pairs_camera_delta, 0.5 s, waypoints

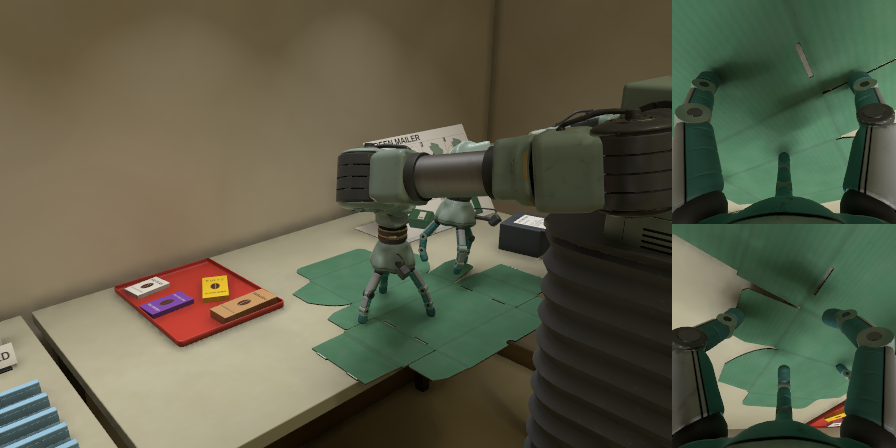R 266 86 1366, -10 97 24, -77 7 -63, 96, tips 0 -57 147, 48 28 147, -48 28 147. L 119 172 1226, 3 94 33, -78 23 -59, 142, tips 0 83 146, 72 -41 147, -71 -41 147. Base. Camera 1367, -3 -94 -33

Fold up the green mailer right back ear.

R: position x=-33 y=-31 z=-38 rotation rx=-0.4 ry=-0.2 rz=+0.3 grip=-15 thumb thumb_x=+0 thumb_y=+10 thumb_z=-1 index index_x=+1 index_y=+0 index_z=+0 middle middle_x=+0 middle_y=+0 middle_z=+0 | L: position x=+1 y=+12 z=+3 rotation rx=+0.0 ry=-0.1 rz=+0.1 grip=-8 thumb thumb_x=+0 thumb_y=-7 thumb_z=+3 index index_x=-10 index_y=+2 index_z=+3 middle middle_x=+2 middle_y=+0 middle_z=+0 | base forward=+0 left=+0 turn_left=+0.0
